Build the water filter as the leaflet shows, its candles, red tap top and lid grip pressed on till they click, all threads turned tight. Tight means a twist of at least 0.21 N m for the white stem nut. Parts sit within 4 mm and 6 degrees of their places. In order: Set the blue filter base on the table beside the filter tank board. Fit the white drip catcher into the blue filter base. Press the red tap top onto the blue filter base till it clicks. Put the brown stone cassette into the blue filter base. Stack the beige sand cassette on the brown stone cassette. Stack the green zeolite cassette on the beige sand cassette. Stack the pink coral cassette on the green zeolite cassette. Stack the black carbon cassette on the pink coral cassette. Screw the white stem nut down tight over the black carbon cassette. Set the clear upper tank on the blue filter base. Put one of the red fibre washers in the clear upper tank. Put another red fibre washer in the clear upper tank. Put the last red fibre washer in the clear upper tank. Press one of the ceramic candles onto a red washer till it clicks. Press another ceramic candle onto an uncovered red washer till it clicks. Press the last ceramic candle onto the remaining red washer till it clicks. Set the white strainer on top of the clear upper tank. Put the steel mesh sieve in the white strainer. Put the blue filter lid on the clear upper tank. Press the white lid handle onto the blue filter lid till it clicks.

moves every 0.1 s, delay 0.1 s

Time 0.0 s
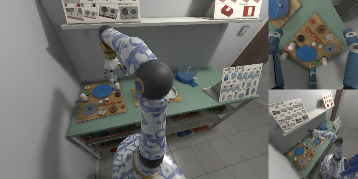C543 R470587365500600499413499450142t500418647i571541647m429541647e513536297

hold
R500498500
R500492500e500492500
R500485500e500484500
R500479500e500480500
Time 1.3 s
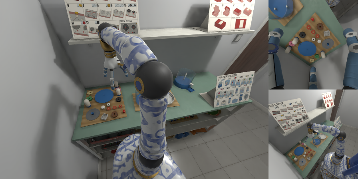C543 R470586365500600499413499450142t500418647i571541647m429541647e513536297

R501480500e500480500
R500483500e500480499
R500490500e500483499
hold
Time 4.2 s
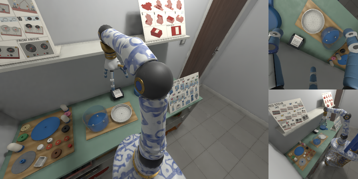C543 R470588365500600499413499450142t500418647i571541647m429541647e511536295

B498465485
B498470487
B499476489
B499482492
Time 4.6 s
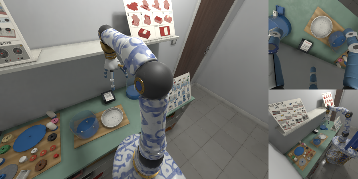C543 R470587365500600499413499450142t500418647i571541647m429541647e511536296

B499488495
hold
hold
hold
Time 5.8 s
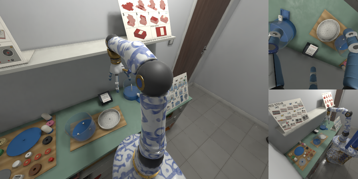C543 R477602373500600499413499450142t500418647i571541647m429541647e514537301

R519543525
R518544525
R517543526
R516541530501499500500
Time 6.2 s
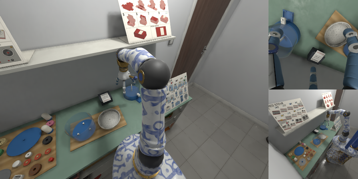C543 R485622385500600498413499450142t500418647i571541647m429541647e516541312

R516538533
R516531539
R514523545
R512517550
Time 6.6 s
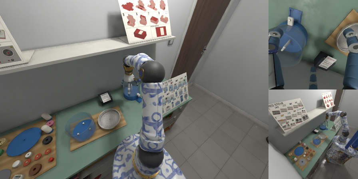C543 R492636402500600498414499450142t500418647i571541647m429541647e518551328

R508513552
R504511553
R501510551502499499500
R499508541
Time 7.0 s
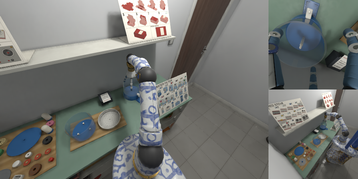C543 R494640421500600498414499449142t500418647i571541647m429541647e516565342

R498505529502500500500
R498502515
R499501505
hold
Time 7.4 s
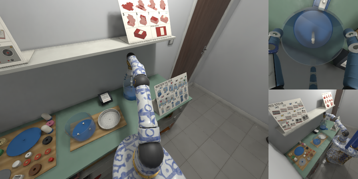C543 R494643432500600500414500449142t500418647i571541647m429541647e511583352

hold
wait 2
Rt500498499i502501499m498501499
Rt500491495i508505495m492505495
Rt500482488i517510489m483510489
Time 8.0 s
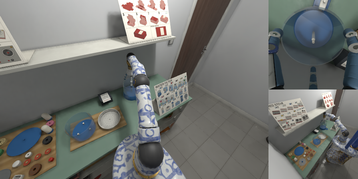C543 R494643432500600500414500449142t500417646i571541646m429541646e511583352

Rt500477483i521512484m479512484
Rt500481485i518510486m482510486
hold
hold
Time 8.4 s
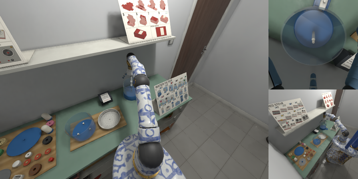C543 R494643432500600500414500449142t500393629i592553632m408553632e511583352

Ri502501498
hold
R499506500
R498518500
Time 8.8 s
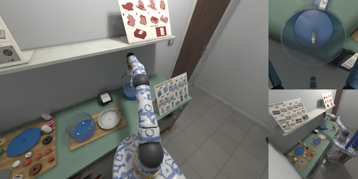C543 R494643432500600500414500449142t500391627i595555629m405555629e511583352

R498524501t500506505i494497504m505497504
R499521501t500511509i489494508m510494507
R500512500t500511509i488494508m511494507
Rt500512509i489494508m510495507
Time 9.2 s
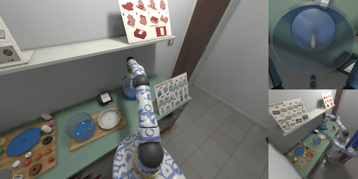C543 R493652432500600500414500449142t500398633i588551634m411551634e512584353

R500500500t500512508i491495507m509495507
R500500500t500504502i493495505m508496505
Rt500515506i476486511m524486511
Rt500527509i459476512m541476512
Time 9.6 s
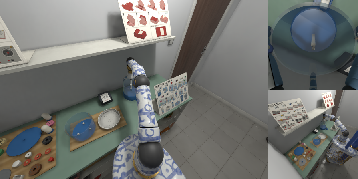C543 R493652432500600500414500449142t500403637i583548637m417548637e512584353

Rt500532510i454474512m545474512
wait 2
R500495500
R500488500
R500481500
R500476499
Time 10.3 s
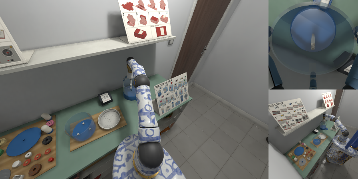C543 R493651432500600500414500449142t500404637i583548638m417547637e512584352

R500473499
R500477499
R501486498
R501493498
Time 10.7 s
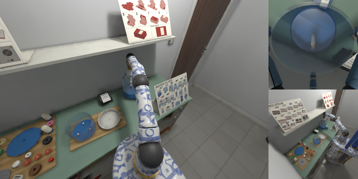C543 R493643432500600500414500449142t500404637i583548638m417547637e511584352

hold
hold
R503495487500506500500
R506496474500513500500
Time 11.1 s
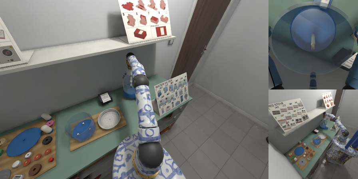C543 R493643431500600500413500450142t500404637i582548638m417547637e512580350

R508495465500516500500
R508497463500517500500t500532510i455474511m545475511
R508498463500517500500
R508497463499517500500
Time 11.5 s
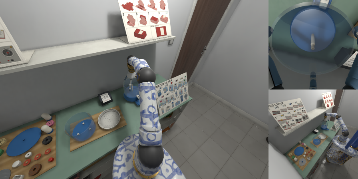C543 R496644419500600501405500470142t500404637i582547638m417547637e516565341

R508495463499517500500
R507496464499517500500
R508496464499517500500
R508496465499517500500
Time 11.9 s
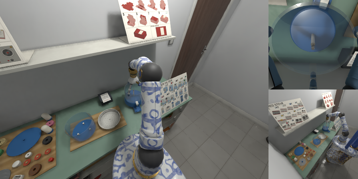C543 R500645401500600501400500501142t500404637i583547638m417548638e518549326

R507496464499517500500
R507497464500516500500
R508497464500516500500
R508496464499517500500
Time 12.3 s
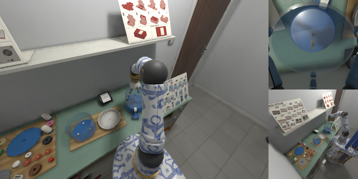C543 R503646387500600501403500524142t500404637i583547638m417548638e518543316

R507497465499517500500
R507497465499517500500
R508497465499517500500
R508497465499516500500
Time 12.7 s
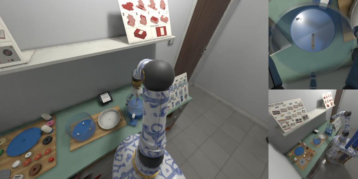C543 R506646372500600501413499549142t500404637i583547638m417548638e518538304

R506497469499514500500
R505496476499511500500
R503496487499506500500
R501496496
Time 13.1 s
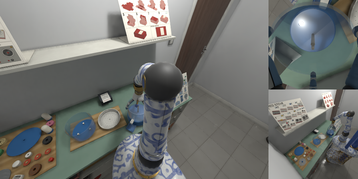C543 R509647358500600501427499568142t500404637i583547638m417547638e518534293

hold
hold
R500500499
R500506499
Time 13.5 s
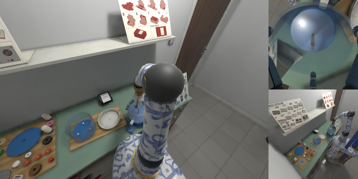C543 R509647358500600500427500568142t500404637i583547638m417547638e518535294

R500507500
R500504500
R500502499
R499503499
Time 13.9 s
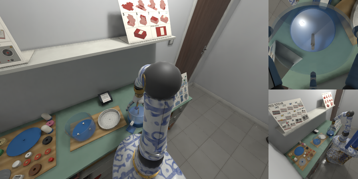C543 R509651358500600500427500568142t500404637i583547638m417547638e518535296

R499502498
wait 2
R499503498t500516507i478488509m522488509
R499501498t500499500i500500501m500500501
R499500498t500499499i501500499m499500499
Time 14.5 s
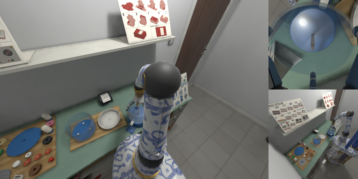C543 R509652358499600499427500568142t500402636i583548637m416548637e518535297

Rt500499499i501500499m499501499
Rt500499499i501500499m500501499
Rt500498498i503501498m499501499
Rt500491492i509505494m493505495
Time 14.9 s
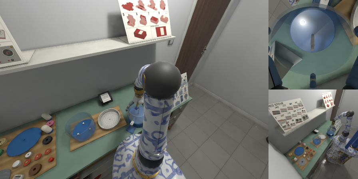C543 R509652358500600500427500568142t500400634i585548636m413549634e518535297

Rt500493494i508505495m492506494
Rt500496497i504503497m493505495
R500496500m499501499
R500484500m502499501
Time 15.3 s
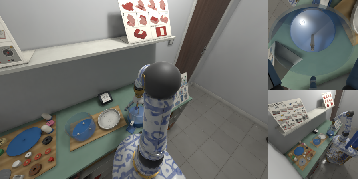C543 R509652357500600500427500568142t500394629i591552632m406555629e518535297

R497476498t500504503i498499501m504498503
R488479493500501500500t500503502i496498503m503498502
R480486490t500500501i499500500m500499500
R477493488500502500500t500503503i498499501m504497502
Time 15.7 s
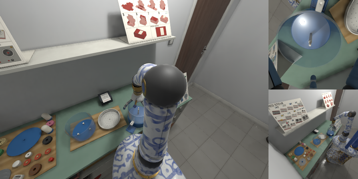C543 R504643355500600501427500569142t500396631i588551634m410552632e517534289

R476498487t500504504i497498503m505497504
R475499486t500506505
R475498487499501501500t500505504i496497504m505498504
R476499487499502501500t500505504i496498503m504498503
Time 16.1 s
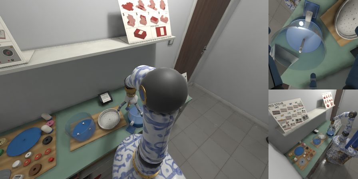C543 R493642349500600500429500570142t500401636i585549637m415549636e515533285

R476499487t500505503i491495505m508496505
R475499487500501501500t500501500i498499501m501499500
R475500486500501501500t500505503i496498503m504498503
R476500487t500503503m502499502
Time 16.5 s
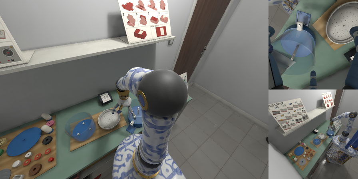C543 R482642343500600500430500572142t500405638i580546640m419547639e514533283

R475500487500501501500t500503503m502499502
R475501487500502501500t500504503i496498503m503498503
R475501487t500505503i496498503m503498503
R475501487499501500500t500505503i496498503m504498503
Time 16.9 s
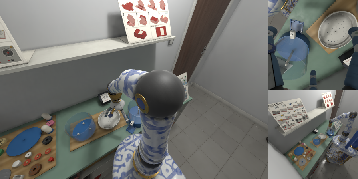C543 R471642337499600501432499573142t500411643i577544643m422545642e513533283

R475502486499501501500t500504502i496497503m505497503
R476502487500501501500t500503502i495497503m506497504
R476502487500501501500t500503502i495497502m505497503
R475502487500501501500t500503502i495497502m504497502
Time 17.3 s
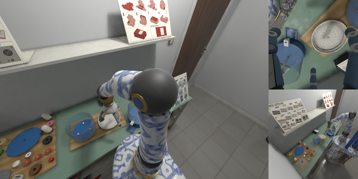C543 R461643332499600500433499574142t500415645i572542646m427542645e511533285

R475502487500501501500t500504501i496498500m506497500
R476501486499502501500t500505501i496498500
R476501487t500504500i496498500m504498500
R476502487500501500500t500504500i497498500m503498500
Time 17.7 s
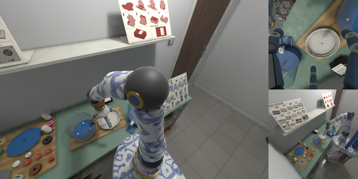C543 R450643326499600500435499576140t500420647i567539647m434539647e508534288

R475502486500501500500t500504500i496498500m504497500
R475502486500501501500t500504500i497498500
R475502487500501501500t500504500i496498500m504498500
R475502487500501501500t500504500i497498500m503498500e489505511
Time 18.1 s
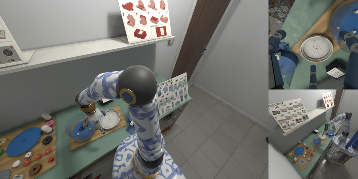C543 R438645319499600500437499577129t500426647i562536647m438536647e501536293

R476502487500501501500t500505500i496498500m504498500
R476501487500502501500i497498500m504498500
R475501487t500504500i496498500m504497500
R475502487500501501500t500503500i496498500m504498500
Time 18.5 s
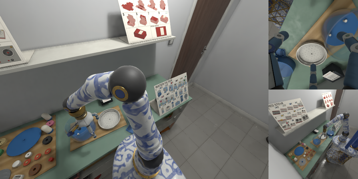C543 R427645313499600500438499579119t500431647i558534647m443533647e495539297

R476502487499501501500t500506500i496498500m504497500
R476501486499501501500t500503500i496498500m504498500
R475501486500502501500t500506500i496498500m505497500
R476502487t500503500i496497500
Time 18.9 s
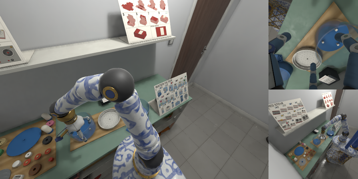C543 R417646308498600500440499580110t500435647i554531647m447531646e489542299

R476502487500501501500t500506500i496497500m505497500
R476502487500501501500t500503500i496497500
R476502487500501501500t500506500i496498500m505498500
R475502486500501501500t500502500i496498500
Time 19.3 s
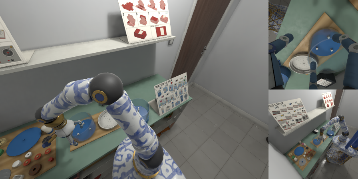C543 R406647302498600500441499581099t500441647i549528647m451528646e481546300

R475502486500501501500t500506500i496498500m504498500
R476503487500502501500t500503500i496498500m503498500
R476506487t500506500i496498500m504497500
R476509487500501501500t500502500i496497500
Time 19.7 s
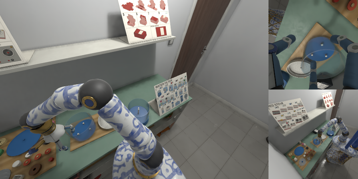C543 R393649295498600500443499582088t500447647i544526647m456526646e469553299

R475513487500501501500t500506500i496497500m504497500
R475517487500501501500i496497500m504498500
R476521486500501501500t500508500i496498500m504498500
R476524486500501501500t500505500i496498500m504498500
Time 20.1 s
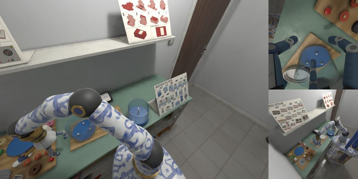C543 R383657289498600500445499583077t500453647i540523647m460523646e459561297

R477524487500501501500t500505500i496498500m504498500
R480521489500501501500t500503499i496498499m504498499
R485516492500501501500t500510498i488493497m512493497
R493508496t500501500i499500500m501499500
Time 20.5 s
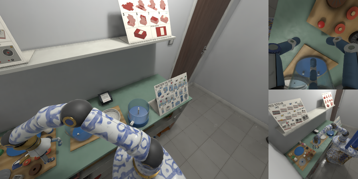C543 R374665285498600500446499584068t500458646i536521646m464521646e451569295

Rt500500501i501501501
Rt500497501
hold
R500500500
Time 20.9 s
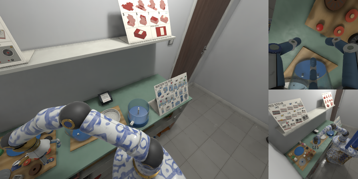C543 R373666284497600500446498584065t500459647i535521647m465520646e450572294

hold
B500502500
B500507500
B500515500
B500522500
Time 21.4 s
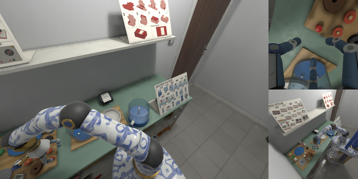C543 R373666284497600500446498584065t500459647i535521647m465520646e449571294

B500527499
B500532499
B500537500
B499541500
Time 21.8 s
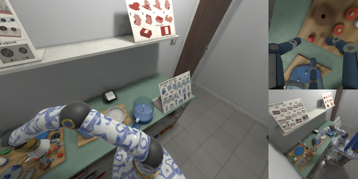C543 R373666284497600500446498584065t500459647i535521647m465520646e451571295

B499543499
B500543499
B500543499
B500543499
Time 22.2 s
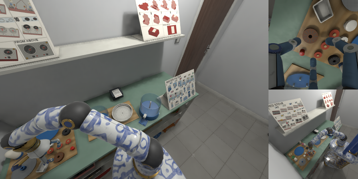C543 R373666284497600500446498584065t500459647i535521647m465520646e449572294

B500539500
B500537500
B500532500
B500527499
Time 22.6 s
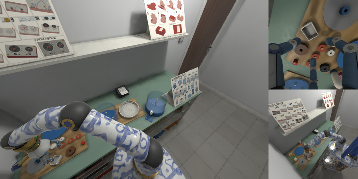C543 R373666284497600500446498584065t500459647i535521647m465520646e450571294

B500520500
B500513500
B500506500
hold
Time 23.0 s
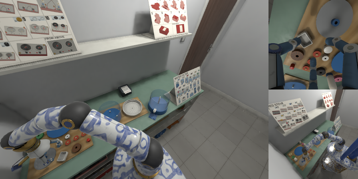C543 R373666284497600500446498584065t500459647i535521647m465520646e450571294

hold
hold
R499511497
R499523495500499500500
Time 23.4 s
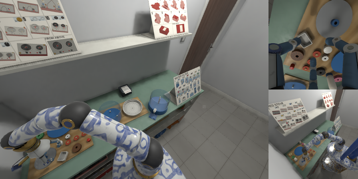C543 R373668284497600500446498584065t500459647i535521647m465520646e449573294

R499529496
R500529498
R500523499
R500515500
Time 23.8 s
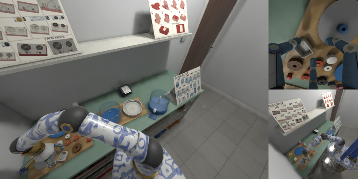C543 R373680282497600500446498584065t500459647i535521647m465520646e445578293

R500508500
hold
hold
Rt500503500i497498500m502499500
Rt500505500i496497500m504498500
